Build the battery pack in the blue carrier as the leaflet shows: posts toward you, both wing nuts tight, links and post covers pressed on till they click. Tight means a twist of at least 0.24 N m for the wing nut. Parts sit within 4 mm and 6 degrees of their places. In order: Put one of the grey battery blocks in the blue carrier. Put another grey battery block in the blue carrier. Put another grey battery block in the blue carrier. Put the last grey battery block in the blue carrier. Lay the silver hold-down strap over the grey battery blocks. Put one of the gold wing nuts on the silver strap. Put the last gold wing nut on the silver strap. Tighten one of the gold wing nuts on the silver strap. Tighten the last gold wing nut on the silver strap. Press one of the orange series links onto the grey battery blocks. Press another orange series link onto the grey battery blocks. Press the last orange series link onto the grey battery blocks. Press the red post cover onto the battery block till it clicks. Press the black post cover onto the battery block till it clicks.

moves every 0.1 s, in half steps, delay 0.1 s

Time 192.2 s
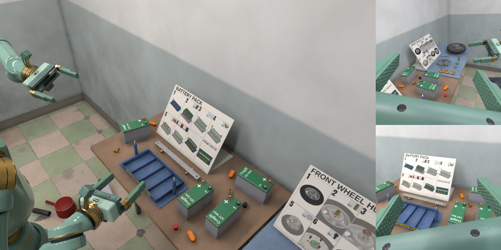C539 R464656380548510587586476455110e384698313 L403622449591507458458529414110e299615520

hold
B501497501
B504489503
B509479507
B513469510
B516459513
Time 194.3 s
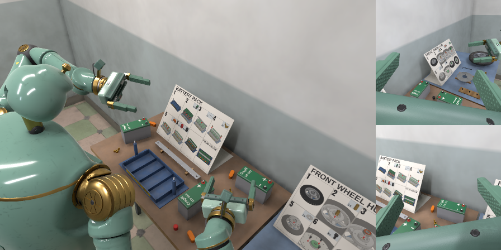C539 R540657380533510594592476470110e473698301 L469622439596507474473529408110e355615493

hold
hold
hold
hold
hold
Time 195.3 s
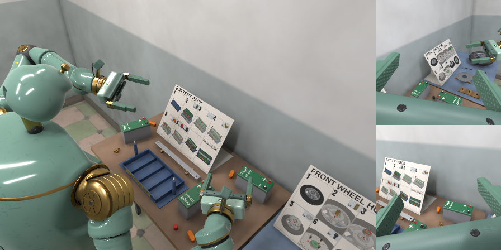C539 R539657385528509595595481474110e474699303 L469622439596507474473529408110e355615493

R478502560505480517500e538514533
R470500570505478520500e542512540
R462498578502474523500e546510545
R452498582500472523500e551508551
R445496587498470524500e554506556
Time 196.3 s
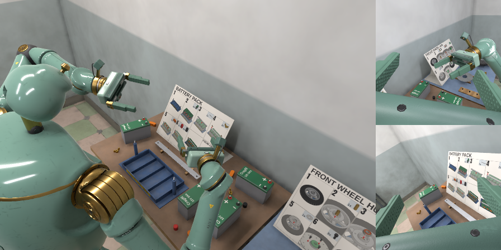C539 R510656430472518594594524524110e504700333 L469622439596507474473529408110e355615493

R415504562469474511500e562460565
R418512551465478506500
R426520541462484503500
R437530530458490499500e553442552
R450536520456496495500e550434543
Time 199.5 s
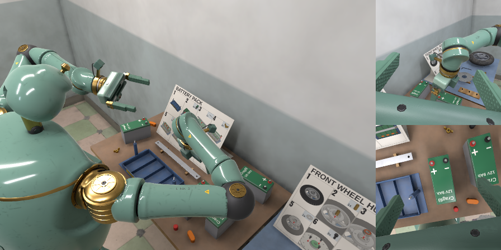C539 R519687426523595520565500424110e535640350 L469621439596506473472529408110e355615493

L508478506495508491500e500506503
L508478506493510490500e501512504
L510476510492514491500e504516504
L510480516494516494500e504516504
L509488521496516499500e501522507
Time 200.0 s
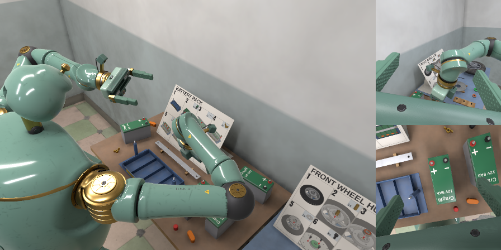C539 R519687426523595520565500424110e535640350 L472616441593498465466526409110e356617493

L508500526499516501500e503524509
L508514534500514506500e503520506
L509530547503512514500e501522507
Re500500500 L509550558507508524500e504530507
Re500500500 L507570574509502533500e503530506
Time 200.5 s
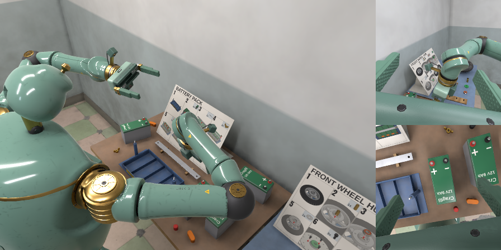C539 R519687426523595520565500424110e535640350 L474618449588502452453523415110e356623495

L505584589508494540500e501524504
L499596603508486545500e501526504
L491606617507476551500e501526504
L482610631506468555500e500522503
L468612639505460557500e499518501
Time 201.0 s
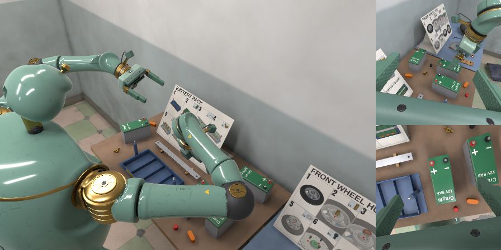C539 R519687426523595520565500424110e535640350 L475641475584537460453509412110e357632497

L453606639502454557500e501518501
L441600637500448555500e501520501
L432592629500446552500e504518501
L425580619500446547500e504516501
L424566603501448541500e500514500
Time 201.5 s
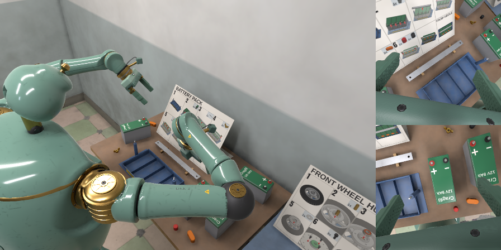C539 R519687426523595520565500424110e535640350 L461670512564576492495494400110e357638497

L426556588501450535500e500512500
L432544571501456530500e500510500
L441534557501462524500e499510499
L453524540501472518500e503508500
L468514525501482513500
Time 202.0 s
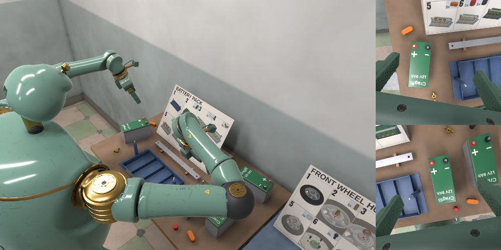C539 R519687426523595520565500424110e535640350 L441686536535593514542497409110e356642497

L486506511501490507500
L497500503
hold
hold
L499498499
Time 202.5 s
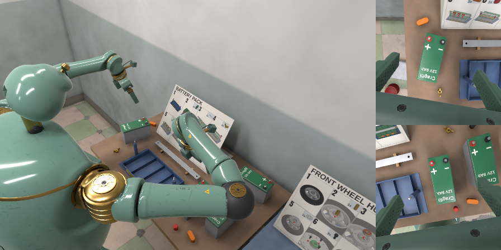C539 R519687426523595520565500424110e535640350 L438687539530594516548500412110e357642497

hold
R500504500 L500504500
R500516500e503526503 L500518500e499518504
R500530500e506548506 L500532500e497532508
R500544500e507560507 L500546500e496544510
R500552503e506560506 L501550501e496546510
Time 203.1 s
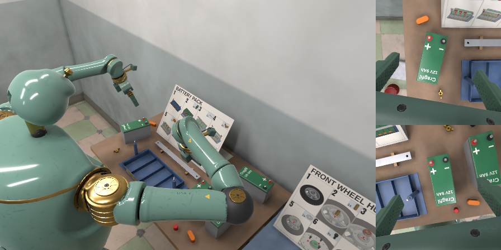C539 R519692427523595520565500424110e536645350 L438693539530594516548500412110e356646498

R500552500e506558506 L500552500e497548508
R499542499e507550504 L499542499e497542508
R499538499e507546504 L499538499e497538511
R500542500e507548504 L500542500e497542511
R500542500e507548504 L500542500e497544511
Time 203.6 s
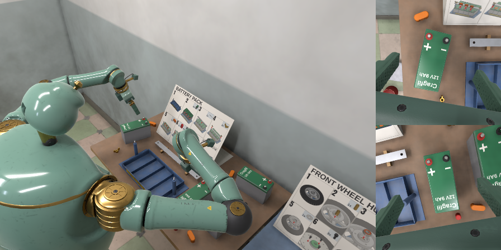C539 R519707427523595520565500424110e538663352 L438707539530594516548500412110e355660501

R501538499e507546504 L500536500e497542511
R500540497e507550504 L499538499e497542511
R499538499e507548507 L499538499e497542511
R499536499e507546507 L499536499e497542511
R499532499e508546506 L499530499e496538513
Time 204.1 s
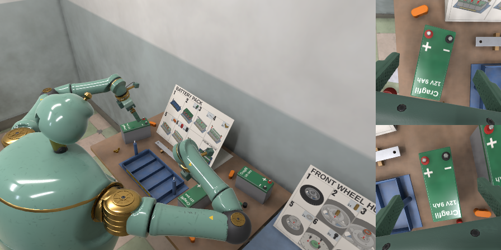C539 R519717427523595520565500424110e539673353 L438717539530594516548500412110e354670504

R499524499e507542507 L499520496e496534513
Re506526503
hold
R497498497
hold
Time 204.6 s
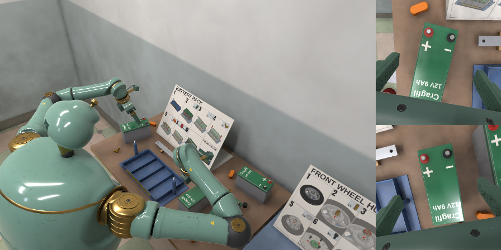C539 R519720426523595520565500424110e540681354 L438720538530594516548500412110e353676506

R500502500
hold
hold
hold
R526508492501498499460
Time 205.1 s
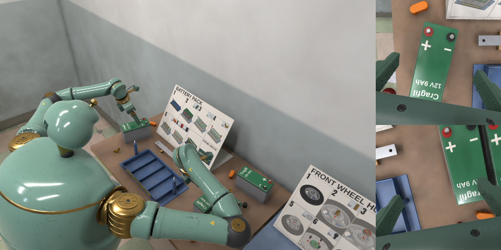C539 R519720426523595520565500424110e540681354 L438720538530594516548500412110e353676506

R551518484501496499460
R561526480503496500467
R558530483503496500500
R541530488
R524526493501498499500
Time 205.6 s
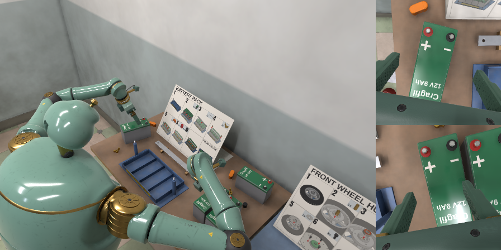C539 R533727422523595522568501427070e538681341 L438720538530594516548500412110e353676506

R510516496
hold
hold
hold
R500502500
R501506499499500499500
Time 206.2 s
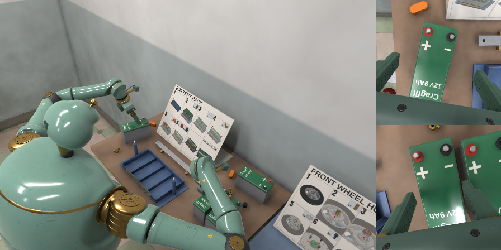C539 R534730422524595522568500427070e538682340 L438720539530594516548500412110e353676506

R501510499
R500510500
R500508500
R499508499
R499510499
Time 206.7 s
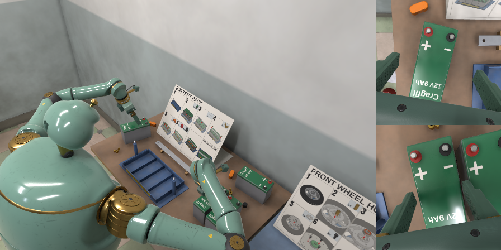C539 R535732422524595522568499427070e538682340 L438720539530594516548500412110e353676506

R499514499
R500516500
R500514500
hold
R499502499
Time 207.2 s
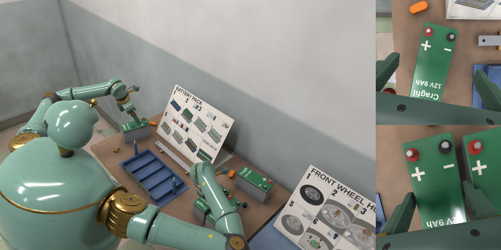C539 R535736422524595522568499427070e538683340 L438721539530594516548500412110e353676506

hold
hold
R500498500500498500460
R500498500500498500460
R499498501500500500460
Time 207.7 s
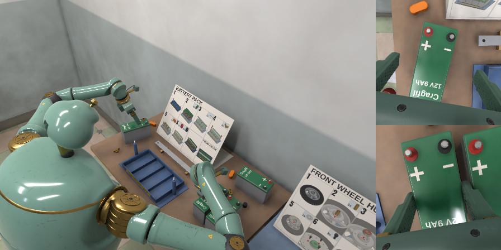C539 R535736422524595522569499427065e537683340 L438721538530594516548500412110e353676506

R499498501500500500490
R499498501500500500490
R499494499500500500490
R497488500
R497484503
R493480507
R487478512
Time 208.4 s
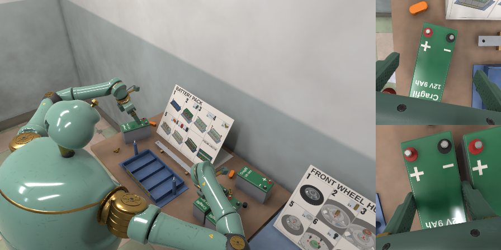C539 R535736422524595521568499427065e538684340 L438721539530594516548500412110e353676506

R483478517
R480478517
R481482515
R481474510
R486478505
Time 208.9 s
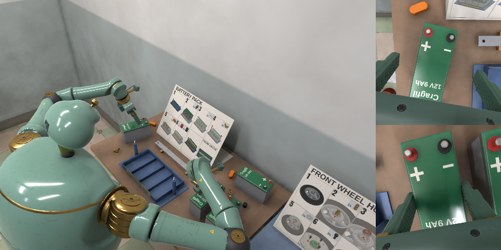C539 R531736426523595521568499427065e539685346 L438721539530594516548500412110e353676506

R491488503504500499500
R496496499
R497492497
R497500497500500497523
hold
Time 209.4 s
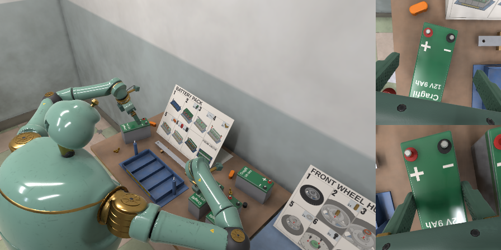C539 R530736427524594522568499427069e539686347 L438720539530594516548500412110e353676506

hold
hold
R499502499
hold
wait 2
R501518501
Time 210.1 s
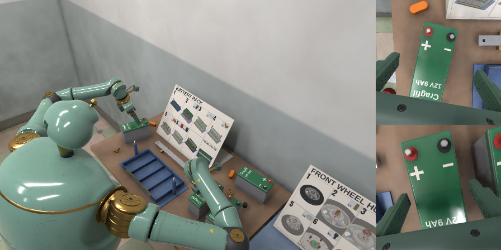C539 R530736427524594522568499427088e539686347 L438721538530594516548500412110e353676506

R504536504
R504540504
R503532503500498500500
R501518501
hold
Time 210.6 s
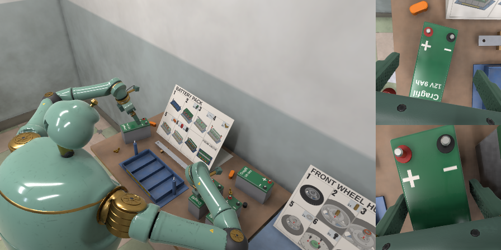C539 R531744428524595522569499427088e538689348 L438721539530594516548500412110e353676506

hold
R499498499500500500460
R499498499500500500460
R499498499500500500460
R499498499500500500490
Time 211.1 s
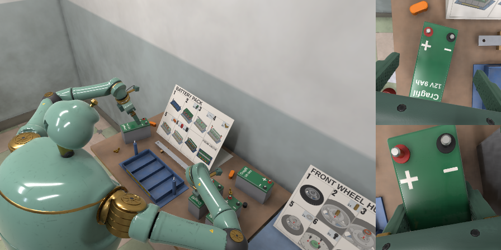C539 R531745428524595522569499428065e538690348 L438721539530594516548500412110e353676506

R499498499500500500490
R499492499500500500490
R499486499
R499476499
R499466499
R499452501
R499446501
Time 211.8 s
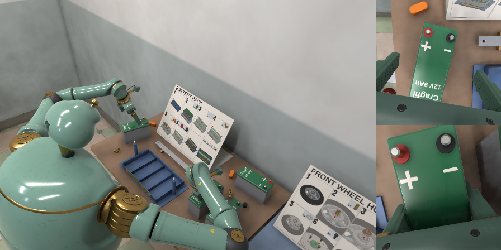C539 R531744428523595521569499428065e539689348 L438721539530594516548500412110e353676506

R496434499 L496498499
R494440497
R496460499
hold
hold
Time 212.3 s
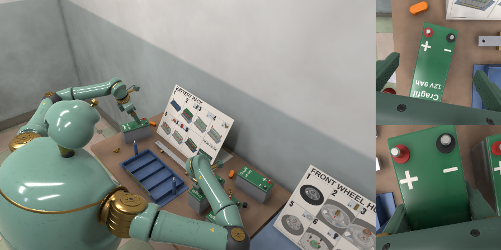C539 R531734428524595521569499428065e539686348 L438720539530594516548500412110e353676506

R497478497501496499500
R496470496501490499500
R494466497501486499500
R496464499501482499500
R494466503501478499500
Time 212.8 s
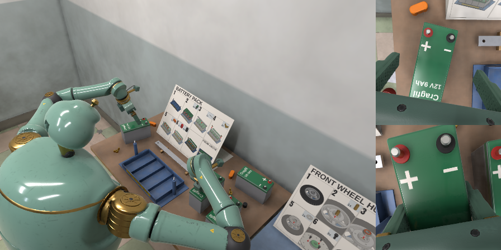C539 R531732428522595523574499432065e539685347 L438721539530594516548500412110e353676506

R490466507501474499500
R483472514500470500500
R478474521501466499500
R475478526501466499500
R475480526501466499500
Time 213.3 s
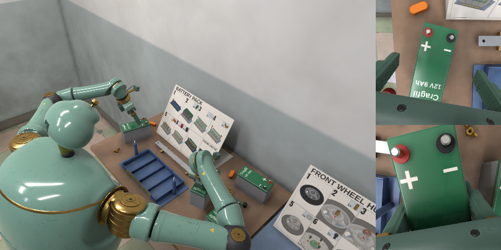C539 R528728432515595528589499455065e539684348 L438721539530594516548500412110e353676506

R474482528501464499500e504498524
R474482528501464499500e504498527
R473480526500464500500e504496530
R473482526500464500500e502500528
R473482526503464500500e501500530
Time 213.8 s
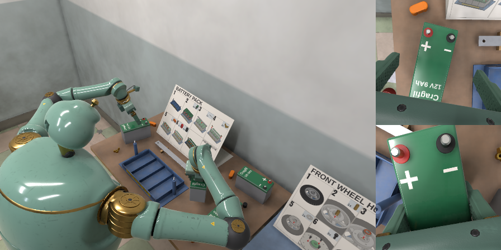C539 R522728440505595531599499488065e540685355 L438721539530594516548500412110e353676506

R471482525503464500500e501498530
R471482525501464499500e501498533
R471480525501464499500e499496534
R471482522501464499500e499498531
R471482522501464499500e499496531
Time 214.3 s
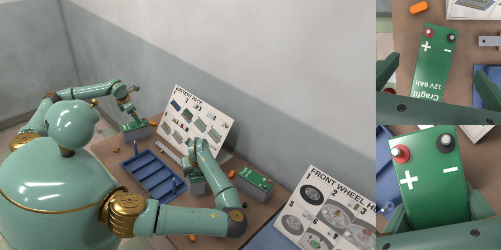C539 R515728449494595530597499523065e540686364 L438721539530594516548500412110e353676506

R470482521500464500500e499494534
R470480521501466501500e496492534
R468482519503466500500e495492535
R468482519501464499500e495492535
R467482518501464499500e494492537
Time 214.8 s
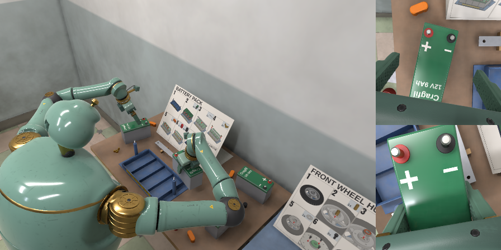C539 R507727456484595527584499555065e539686374 L438721539530594516548500412110e353676506

R467482518501464501500e494490537
R467482515501464501500e492490538
R467482515501466499500e491490537
R467482515501466499500e489488538
R466480513501464501500e489488538
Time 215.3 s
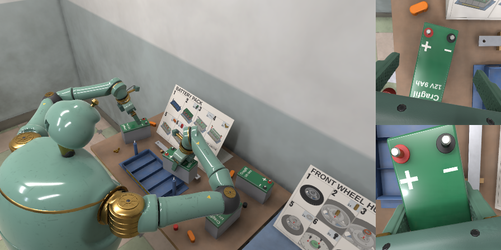C539 R499727462476595519559499581065e537685385 L438721539530594516548500412110e353676506

R464482512501464501500e488488537
R464482512501466499500e487486538
R463482511501466499500e484482541
R463482508500464500500e484486538
R463482508501464501500e481486538
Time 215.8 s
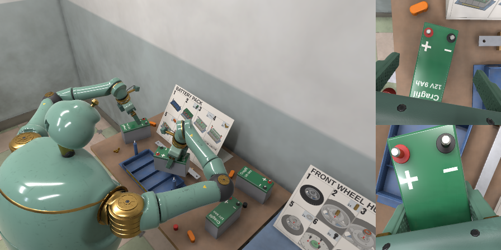C539 R488727466471595509525499597065e532683397 L438721539530594516548500412110e353676506

R463482508501464501500e481484538
R460482508500464500500e479482536
R460482508501464499500e477482539
R462482506503464500500e475482538
R462482506501464501500e472484540
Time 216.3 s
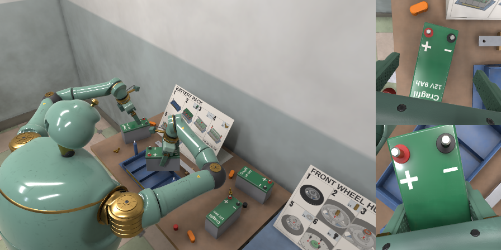C539 R479727469470595499493499600065e527681406 L438721539530594516548500412110e353676506

R463482508500466500500e471482539
R462482509500466500500e468480539
R463484508500466500500e468480536
R463486505500466500500e468482533
R467488506503470500500e470484532
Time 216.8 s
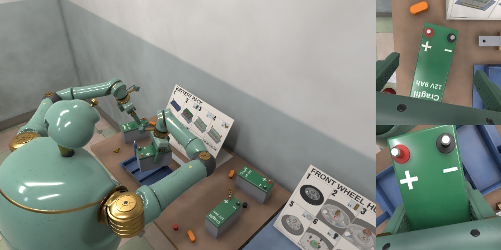C539 R469727472472595488459499591065e519678416 L438721539530594516548500412110e353676506

R472490505503474500500e473486526
R476492504500478500500e476490521
R482494504500482500500e478492518
R487498501500488500500e484496512
R492498500500492500500e490498507
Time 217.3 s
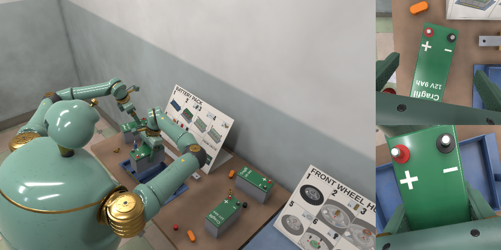C539 R461729474476595482438499579065e512677423 L438721539530594516548500412110e353676506

R496492499e496496504
Re500494500
Re500492500
Re500492500
Re501492499
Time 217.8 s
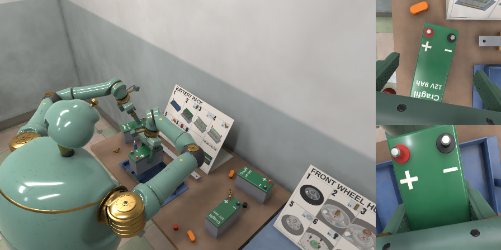C539 R460731475477595481435500576065e511678424 L438721539530594516548500412110e353676506

R499484499e500490500
R500486497e501492499 L497500497501500499478
R500496497501498499500e500498500 L496522499
R501506499e500502500 L493546501
R501512499501498499500e500506500 L494558503501500499500
R501512499e500508500 L494556503
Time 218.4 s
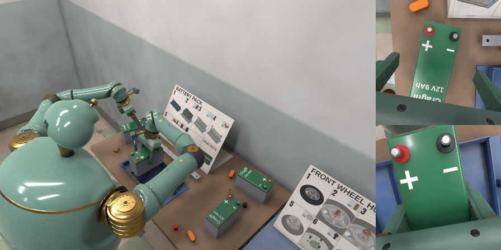C539 R460734474478596481435500576065e511679424 L437726539530594516548500412110e352679506

R500512497e500510500 L496548499
R500514500e499510499 L497538497
R500512500e497508500 L499522496
R500508497e499506501
R500498497e500500500
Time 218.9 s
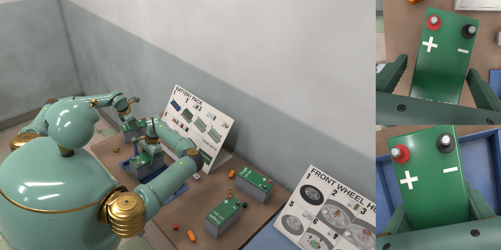C539 R461743475478596482435500576065e510685424 L437739540531594517548500412088e352685505

Re500494500
Re500492500 L497496497500502500460
Re501492501 L497498497500502500460
Re501492501 L499496499501500499460
Re501494501 L499496499501498499490
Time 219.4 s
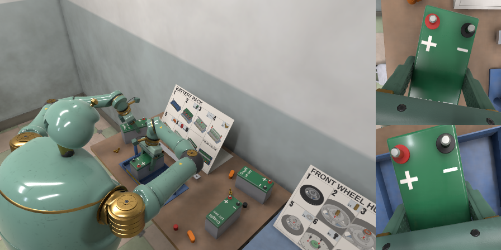C539 R461744475478596481435500576065e510685424 L437739540531594516547500412065e352685505

Re500494500 L499496499501498499490
Re500492500 L499490499501498499490
Re501492501 L499484499
Re501492501 L499476499
Re500492500 L499464499
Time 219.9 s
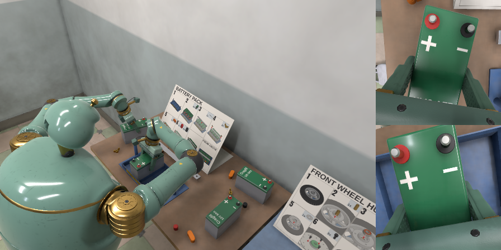C539 R461744475478596481434500576065e510685424 L437739540531594516547500412065e352685505

Re500492500 L499450499
Re499494501 L500438494
Re499494501 L500442494
Re500494500 L496436493501502499500
Re501494501 L496448493
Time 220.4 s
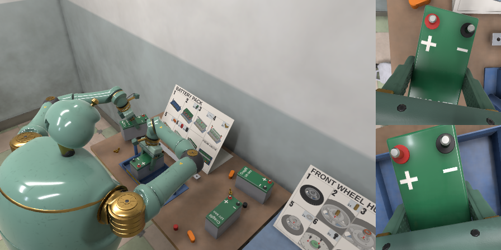C539 R461744475478596481434500576065e510685424 L437732540530594516548500412065e352682505

Re501494501
Re500494500
Re500494500
Re499494501
Re499494501
